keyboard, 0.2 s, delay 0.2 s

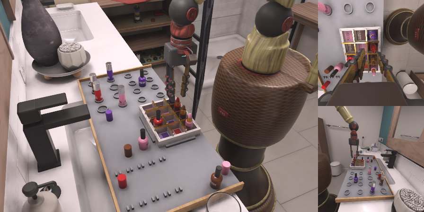R 62 517 718, -2 100 -1, 92 2 38, 34. Base. Camera 648, 0 63 78, 100 0 0

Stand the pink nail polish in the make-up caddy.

> a30 f3 s38 x3
